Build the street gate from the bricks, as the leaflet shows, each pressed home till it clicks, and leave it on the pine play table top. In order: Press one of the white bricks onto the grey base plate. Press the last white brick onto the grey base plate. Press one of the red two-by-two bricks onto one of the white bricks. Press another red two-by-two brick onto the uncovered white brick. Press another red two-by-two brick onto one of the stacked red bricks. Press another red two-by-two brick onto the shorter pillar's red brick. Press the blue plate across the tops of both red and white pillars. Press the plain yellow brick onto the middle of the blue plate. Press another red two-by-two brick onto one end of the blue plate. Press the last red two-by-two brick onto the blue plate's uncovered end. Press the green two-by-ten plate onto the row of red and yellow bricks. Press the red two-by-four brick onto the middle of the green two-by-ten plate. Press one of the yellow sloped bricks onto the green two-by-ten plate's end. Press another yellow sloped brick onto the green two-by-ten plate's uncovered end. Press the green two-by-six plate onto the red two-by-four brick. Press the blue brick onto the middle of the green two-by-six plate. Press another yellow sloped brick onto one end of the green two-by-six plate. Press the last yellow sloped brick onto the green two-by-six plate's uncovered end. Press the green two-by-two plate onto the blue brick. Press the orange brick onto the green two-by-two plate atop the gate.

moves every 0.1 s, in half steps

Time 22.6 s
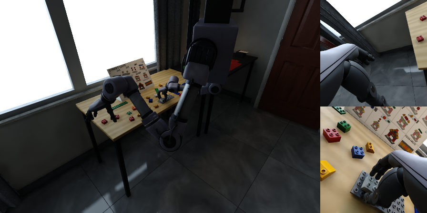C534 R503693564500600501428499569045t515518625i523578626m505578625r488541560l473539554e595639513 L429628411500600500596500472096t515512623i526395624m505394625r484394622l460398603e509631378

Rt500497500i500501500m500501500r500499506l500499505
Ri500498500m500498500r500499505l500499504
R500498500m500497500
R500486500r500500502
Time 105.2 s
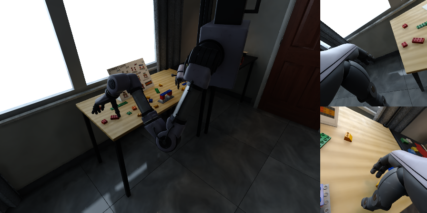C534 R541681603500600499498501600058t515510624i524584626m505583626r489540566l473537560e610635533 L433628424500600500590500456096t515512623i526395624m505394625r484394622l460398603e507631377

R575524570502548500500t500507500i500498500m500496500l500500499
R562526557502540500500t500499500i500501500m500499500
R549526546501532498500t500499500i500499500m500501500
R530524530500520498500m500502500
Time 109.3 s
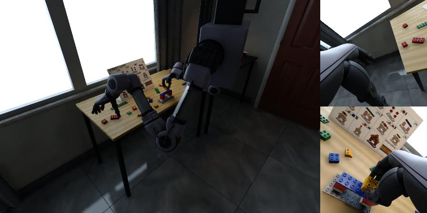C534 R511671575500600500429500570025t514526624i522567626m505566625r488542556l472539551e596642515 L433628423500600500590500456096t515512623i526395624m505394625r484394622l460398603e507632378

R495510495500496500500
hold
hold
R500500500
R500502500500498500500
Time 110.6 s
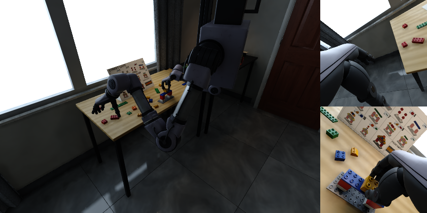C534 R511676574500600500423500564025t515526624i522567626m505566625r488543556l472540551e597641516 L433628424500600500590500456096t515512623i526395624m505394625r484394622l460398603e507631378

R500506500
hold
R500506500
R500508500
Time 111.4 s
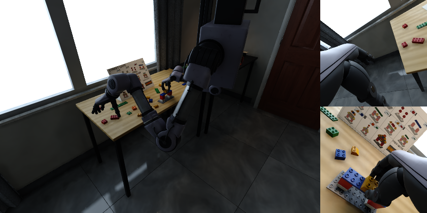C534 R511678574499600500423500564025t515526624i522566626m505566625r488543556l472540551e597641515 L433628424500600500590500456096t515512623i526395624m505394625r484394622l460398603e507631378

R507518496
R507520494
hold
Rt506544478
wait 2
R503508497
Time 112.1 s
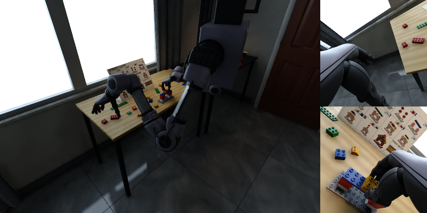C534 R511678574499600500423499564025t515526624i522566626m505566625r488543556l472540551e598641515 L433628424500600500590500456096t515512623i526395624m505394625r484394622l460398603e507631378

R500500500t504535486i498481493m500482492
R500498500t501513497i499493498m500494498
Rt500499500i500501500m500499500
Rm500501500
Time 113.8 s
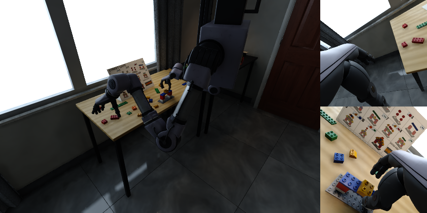C534 R509670575500600500425500566054t515512624i524581625m505582625r489540566l473538559e594641517 L433628423500600500590500456096t515512623i526395624m505394625r484394622l460398603e507631378

R434468531500532500500
R415524540500542500500
R415558538500540500500
R426570533502536500500
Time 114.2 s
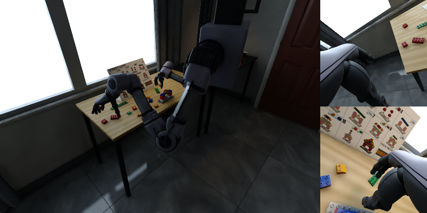C534 R493671582500600499445501583055t515512624i524582625m505583625r489540566l473538559e572640517 L433628423500600500590500456096t515512623i526395624m505394625r484394622l460398603e507632378

R447566526502528500500
R461556516502520500500
R474542511502512500500
R487528505502506501500
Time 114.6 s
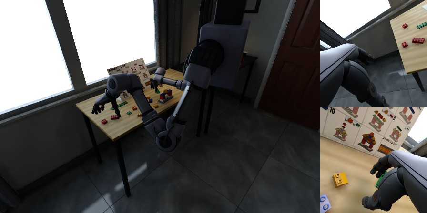C534 R484683587501600500459501591055t515512624i524582625m505583625r489540566l473538559e561637518 L433628424500600500590500456096t515512623i526395624m505394625r484394622l460398603e507632378

R497516503
R500508500
R500502500500500500500
hold
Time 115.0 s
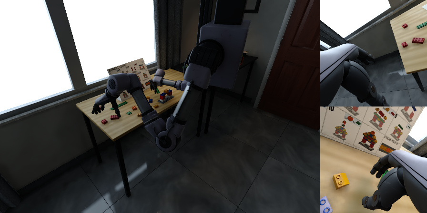C534 R483685587500600500460500592055t515512624i524582625m505583625r489540566l473538559e561637518 L433628424500600500590500456096t515512623i526395624m505394625r484394622l460398603e507631378

B500500501
B503504508
B507511521
B512519536
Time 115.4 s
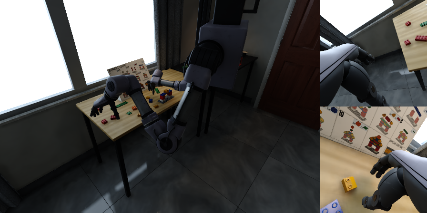C534 R475685582500600500456500590055t515512624i524582625m505583625r489540566l473538559e557637516 L431628416500600500592500460096t515512623i526395624m505394625r484394622l460398603e507632375

B517526549
B520531559
B522535567
R500500498 B523537571
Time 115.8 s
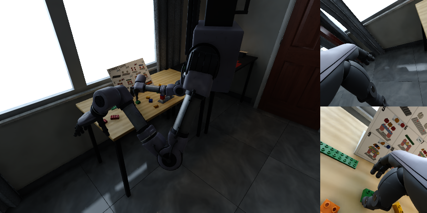C534 R439685552500600500440500580055t515512624i524582625m505583625r489540566l473538559e533637504 L426628382500600500597500477096t515512623i526395624m505394625r484394622l460398603e508631356

B524539574
B523538571
B521534564
B519529557
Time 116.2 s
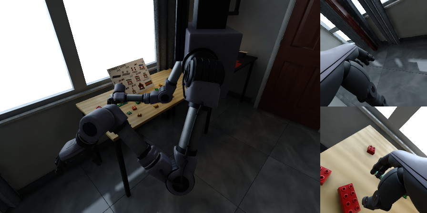C534 R405685511500600500425500566055t515512624i524582625m505583625r489540566l473538559e506636483 L428628341500600500600500498096t515512623i526395624m505394625r484394622l460398603e513631333

B515523545
B511516532
B504507517
R503500505
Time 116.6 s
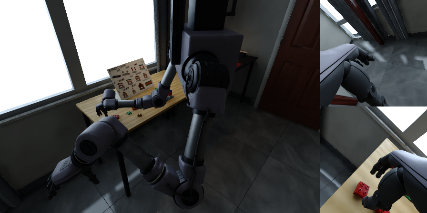C534 R394685493500600500420500560055t515512624i524582625m505583625r489540566l473538559e496637472 L431628326500600500600500506096t515512623i526395624m505394625r484394622l460398603e518631323

hold
hold
hold
hold
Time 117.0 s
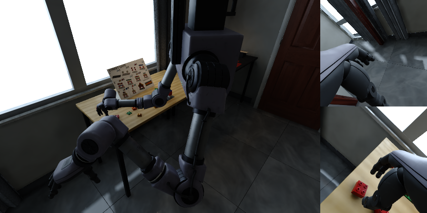C534 R395685494500600500420500560055t515512624i524582625m505583625r489540566l473538559e496637472 L431628327500600500600500506096t515512623i526395624m505394625r484394622l460398603e518631323

hold
hold
hold
R499510494500498500500t500504500i500496500m500496500
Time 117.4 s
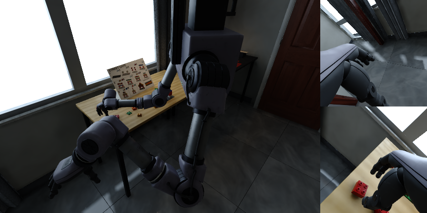C534 R395685494500600500420500560055t515512624i524582625m505582625r489540566l473538559e496637472 L431628327500600500600500506096t515512623i526395624m505394625r484394622l460398603e518631323

R495522489500496500500t500507500i500497500m500497499
R495526489500496500500t501521497i499490499m500490498r500501498l500500498
R499526494t500501500i500498500m500498500r500501500l500499500
R500524500r500500501
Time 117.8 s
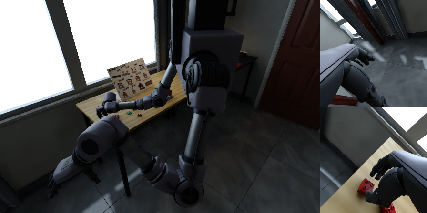C534 R394691492500600500418500558038t515523623i523575625m505576625r489541565l473538559e495636471 L431628327500600500600500506096t515512623i526395624m505394625r484394622l460398603e518631323

R500524500l500500501
R500522500
R500518500t500501500i500499500m500498500
R500510500t500506500i500495500m500495500
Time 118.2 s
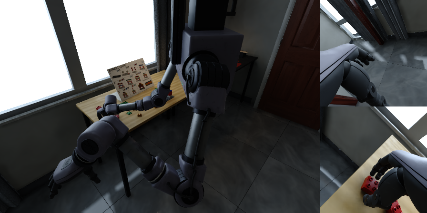C534 R394695492500600500418500558045t515517624i523577625m505577625r489540567l473538559e495636471 L431628327500600500600500506096t515512623i526395624m505394625r484394622l460398603e518631323

Rt500509500i499492500m500491500
Rt500511500i499489500m500490500
Rt500510500i499489500m500489500
Rt500506500i499489500m500489500
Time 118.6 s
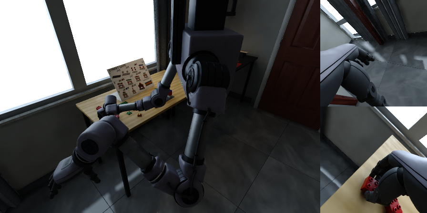C534 R394695492500600500418500558028t515524625i522567626m505567626r489540567l473538559e495636471 L431628327500600500600500506096t515512623i526395624m505394625r484394622l460398603e518631323

Rt501514496i500494498m500494497r500500498l500500499
Rt504532488i499487495m500488493r500500497l500500497
Rt506546477i499482491m500482489
Rt506542479i498480492r500500497
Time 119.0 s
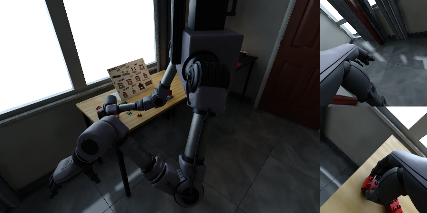C534 R394695492500600500418500558025t515528624i522568625m505568625r489540564l473538557e495636471 L432628327500600500600500506096t515512623i526395624m505394625r484394622l460398603e518631323

R500498502t506543479i498476491m500477489r500500497l500500498
R502484501t505541480i498475491l500500498
R510468506500498500500r500500497l500500498
R533456518500494500500t506542479l500501498
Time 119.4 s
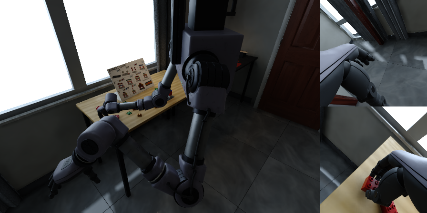C534 R396690493499600500418499557025t514527624i522567625m505567625r489540560l473538554e496637471 L431628327500600500600500506096t515512623i526395624m505394625r484394622l460398603e518631323

R564448533500492500500r500501497l500501498
R590446546500490498500
R602448553500488498500r500501498l500501498
R604452554500486500500
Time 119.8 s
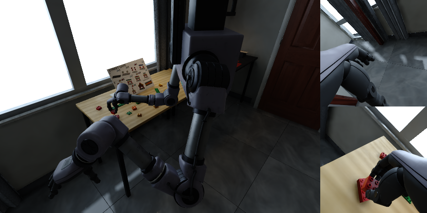C534 R415679503499600500414499550025t514527624i522567625m505567625r488541558l472539552e514641481 L431628327500600500600500506096t515512623i526395624m505394625r484394622l460398603e518631323

R604456554500488500500r500501498
R598464552500488498500
R590472546500488498500
R576482539500490498500
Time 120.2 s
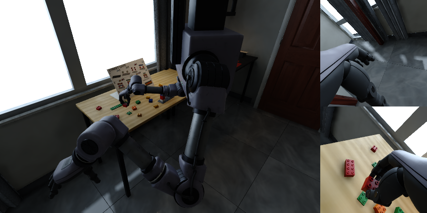C534 R435672514499600501409499542025t514527624i522567625m505567625r488542556l472539551e536637503 L431628327500600500600500506096t515512623i526395624m505394625r484394622l460398603e518631323

R561490530498494499500
R538500519498496499500
R519508510
R507508504
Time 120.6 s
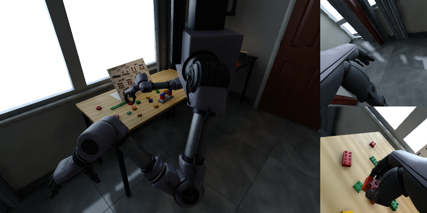C534 R443672517500600500408500540025t514527624i522567625m505567625r488542556l472539551e546629517 L431628327500600500600500506096t515512623i526395624m505394625r484394622l460398603e518631323

hold
hold
hold
B499499499
B496495490
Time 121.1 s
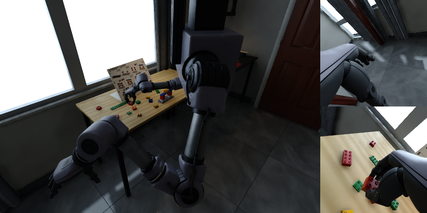C534 R443672518500600500409500540025t514527624i522567625m505567625r488542556l472539551e547629517 L431628327500600500600500506096t515512623i526395624m505394625r484394622l460398603e518631324

B490489475
Rt508542479r500501500l500501499 B483481458
B477475445
B473472437
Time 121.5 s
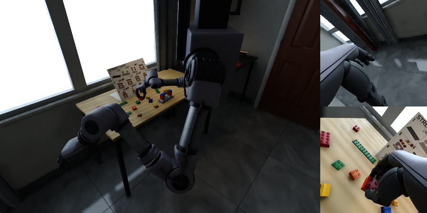C534 R465672540500600500415500552025t515527624i522567625m505567625r488543556l472540551e564629524 L427628352500600500600500492096t515512623i526395624m505394625r484394622l460398603e514631334

B471471434
B473473439
B478477448
B484483461
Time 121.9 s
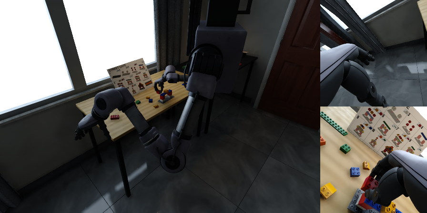C534 R498672563500600500425500566025t516527624i522567625m505567625r488543556l472540551e594628530 L429628385500600500597500475096t515512623i526395624m505394625r484394622l460398603e510632353

B491490478
hold
hold
hold
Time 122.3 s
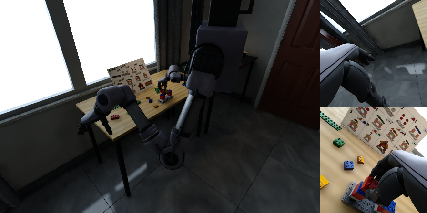C534 R502672565500600500427500568025t516527624i522567625m505567625r488543556l472540551e601628530 L429628389500600500596500473096t515512623i526395624m505394625r484394622l460398603e510632357

hold
hold
hold
hold
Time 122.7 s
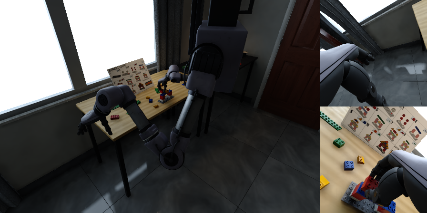C534 R502672565500600500427500568025t516527624i522567625m505567625r488543556l472540551e601629530 L429628389500600500596500473096t515512623i526395624m505394625r484394622l460398603e510631357

R500504500500494500500
R502508501500490500500
R502510501500492500500
R500510500
